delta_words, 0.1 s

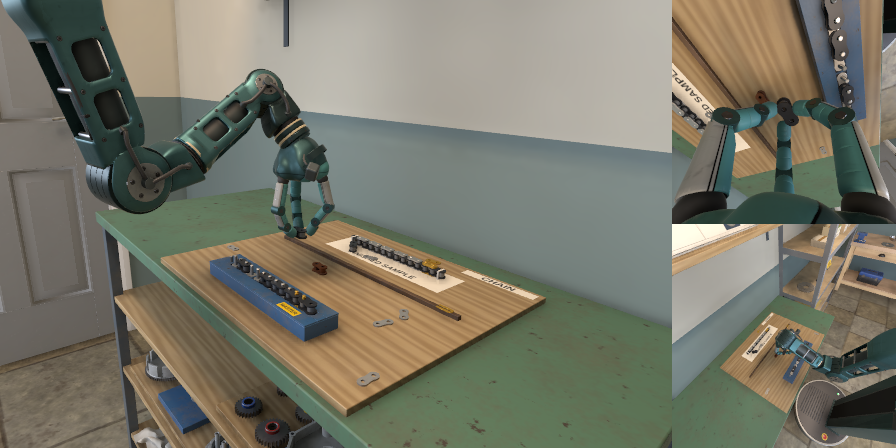R -56 253 793, 1 100 1, -97 1 24, 20, tips 0 -17 152, 18 10 152, -15 9 152. Base. Camera 368, 1 30 96, 100 -3 0

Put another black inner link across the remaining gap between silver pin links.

R left 42 down 19 near 31 cw 4 tipleft 1 close 15t500503499i493495497m505500498 B500500500
